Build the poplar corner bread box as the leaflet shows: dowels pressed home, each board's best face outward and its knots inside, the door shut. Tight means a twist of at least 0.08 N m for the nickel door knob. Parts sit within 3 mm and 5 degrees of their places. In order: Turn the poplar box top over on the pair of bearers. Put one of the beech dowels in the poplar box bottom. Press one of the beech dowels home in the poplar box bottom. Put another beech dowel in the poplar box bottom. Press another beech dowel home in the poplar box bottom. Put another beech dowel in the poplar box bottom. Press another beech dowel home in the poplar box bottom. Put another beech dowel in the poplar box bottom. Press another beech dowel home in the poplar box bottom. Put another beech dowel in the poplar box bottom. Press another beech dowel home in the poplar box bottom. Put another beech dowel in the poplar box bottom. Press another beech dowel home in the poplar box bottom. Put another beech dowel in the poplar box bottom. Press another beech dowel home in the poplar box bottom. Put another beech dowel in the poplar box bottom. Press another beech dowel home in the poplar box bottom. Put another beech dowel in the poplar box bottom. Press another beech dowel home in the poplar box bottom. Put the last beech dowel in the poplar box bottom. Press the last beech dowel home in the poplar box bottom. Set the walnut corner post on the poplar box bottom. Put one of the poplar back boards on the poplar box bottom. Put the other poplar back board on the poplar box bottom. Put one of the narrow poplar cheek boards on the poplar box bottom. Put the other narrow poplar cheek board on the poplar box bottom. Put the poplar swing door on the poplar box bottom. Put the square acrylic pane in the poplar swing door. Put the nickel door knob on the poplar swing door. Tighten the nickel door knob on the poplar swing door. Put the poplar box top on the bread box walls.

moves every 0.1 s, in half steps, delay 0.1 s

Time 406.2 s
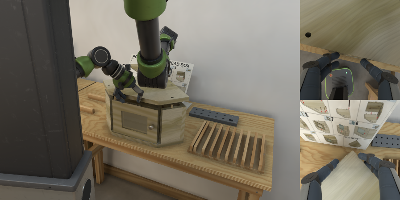C525 R513608562517593531596491473052t500465645i512528646m488541647e505570455 L483611491519589542596493472050t500534645i512467647m488467647e390584419

Li500503500
hold
R490504476
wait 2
R490506476 L505488521
R490508476 L505490521
R490514476 L505494521505492496500i500503499
R490518476495494504500 L505496521
R490520476 L503500522
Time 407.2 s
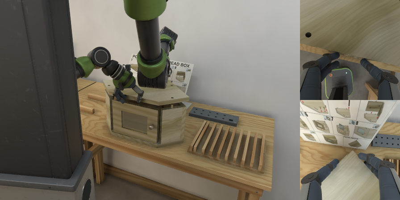C525 R513609562517593531596491473052t500465645i512528646m488541647e505570455 L483611491518589542596493472050t500534645i512467647m488467647e390584419

R490520476 L503500522
R490518476494496502500 L503502522t500499500
R490518476 L503502520
R490516476 L503500520
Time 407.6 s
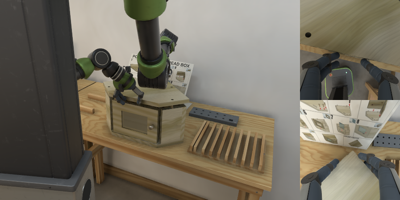C525 R513611562516594531596492473052t500465645i512528646m488541647e505570455 L483613491518589541596493472050t500535645i512467646m488467647e390584419

R490514476
L503492522i500503500
hold
Lt500498500
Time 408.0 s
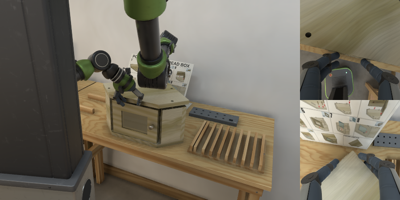C525 R513613562516594531596492473052t500465645i512528646m488541647e505570455 L483615491518589541596493472051t500535645i512467646m488467647e390584419

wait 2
R490506476 L503490522
R490508476 L503492522
R490514476 L503498522
R490518476 L503502522i500503501
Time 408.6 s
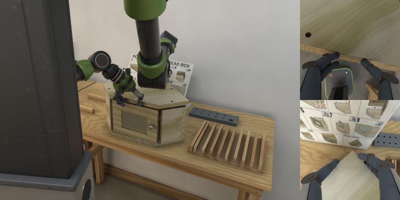C525 R513613562517594531596492473052t500465645i512528646m488541647e505570455 L483615491518589541596493472050t500535645i512467646m488467647e390584419

R490520476 L503504522t500498501
R490520476 L503504522
L505500521
R489514474 Lt500497500
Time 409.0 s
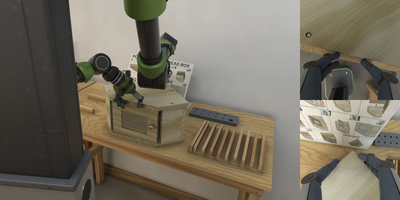C525 R513615562517594531596492473052t500465645i512528646m488541647e505570455 L483618491518589541596493472050t500535646i512467647m488467647e389584419

L503494520i500502500
hold
L503494522i500502499
L503494522
hold
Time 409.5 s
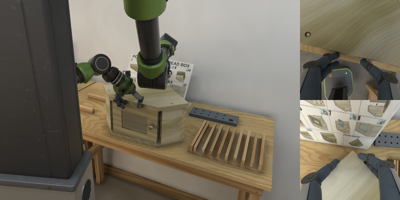C525 R513616562516594531596492473052t500465645i512528646m488541647e505570455 L483618491519589542596493472049t500534645i512467647m488467647e389584419

hold
R490508478t500507499i500497499m500491499 L503494520t500508500i500494500m500492500
R494508481t500499500i500499500m500499500 L502494518t500519500i500483500m500483500
R498508488t500498500i500501500m500501500 L500494513t500523500i500479500m500484500
R503506495t500497500i500503500m500502500 L499494504t500524500i500480499
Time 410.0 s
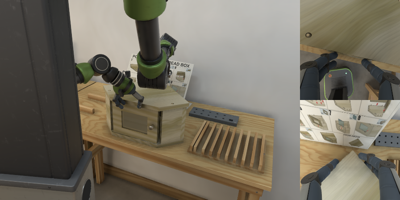C525 R513616561516594531596492474056t500463646i512529646m488543647e505570455 L482618491519589542596493472064t500538645i512458647m488457647e389584418

R508504506498498501500t500498500i500503500m500502500 L501496496506494498500t500523499i500494500
R513502515t500494500i500511500m500505500 L501496489506494498500t500520498i500501500
R517500520t500486500i500522500m500513500 L499498484506496498500
R517496524502500499500i500518500m500510499 L496500480i500503500
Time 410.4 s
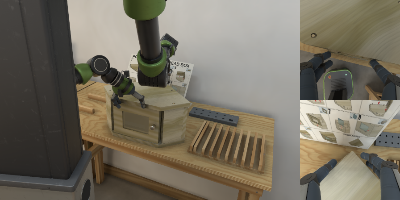C525 R514617562515594530596492474068t500457646i512536646m488548647e506569456 L482617490519587545596493473095t500561645i512447647m488450647e388584418

R514494523t500493500i500510500m500503499 L493500479t500495501
R508494518t500499500m500496499 L491500480502500499500t500489501
R506494513m500495500 L492498482t500489501
R503492509 L494496487t500493501
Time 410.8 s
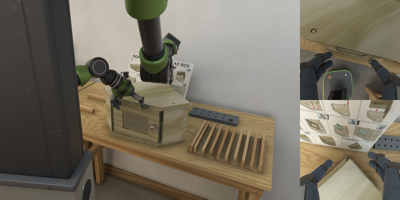C525 R517617566515594530596492474087t500448646i512550647m488553647e507567460 L482618488519587546596493474090t500557645i512449646m488450647e386584416

R502486506 L497490491
R502478506 L497484492
R504460505 L497468492t500499500
R504440507 L496452493
